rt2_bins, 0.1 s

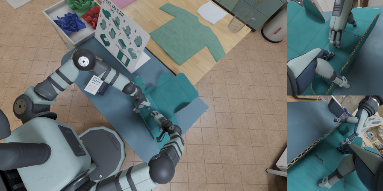R 510 -134 869, -8 4 -100, 15 99 3, 81, tips 15 -18 98, 18 97 99, 3 99 100, -10 99 97. L 480 -19 895, -42 -6 -90, -85 38 37, 81, tips 13 13 102, 18 -89 104, 4 -90 105, -10 -90 102. Base. Camera 310 -179 1814, 25 23 -94, 79 -61 6

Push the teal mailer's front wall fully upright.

0 128 128 128 128 128 128 0 128 128 128 128 128 128 128 127 128 128 128 128 128 128 128 129 130 128 0 128 127 128 128 128 128 128 128 128 128 128 128 128 128 128
